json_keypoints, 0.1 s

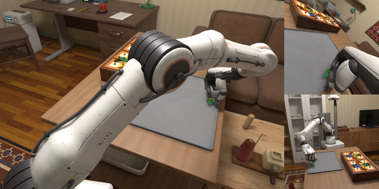R 612 -458 33, 0 0 -100, 94 33 0, 5, tips 24 48 154, 25 86 157, 9 62 105, -14 58 94, -30 56 84. Base. Camera -87 -218 578, 77 8 -63, 13 -99 3
{"arm": {"points": [612.3, -458.4, 152.7, 600.4, -462.4, 32.7, 623.9, -454.2, 32.7], "thumb": [23.9, 47.9, 154.5], "index": [25.1, 86.1, 156.9], "middle": [9.3, 62.0, 105.1], "ring": [-14.1, 57.5, 93.8], "little": [-30.2, 55.7, 84.4]}, "base": [0.0, 0.0, 0.000]}

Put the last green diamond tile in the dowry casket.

{"arm": {"points": [611.4, -460.0, 147.7, 599.2, -464.6, 27.7, 622.8, -456.4, 27.6], "thumb": [24.0, 47.8, 154.4], "index": [25.0, 85.9, 156.7], "middle": [9.1, 61.4, 104.8], "ring": [-14.1, 57.5, 94.0], "little": [-29.8, 55.8, 84.4]}, "base": [0.0, 0.1, 0.000]}
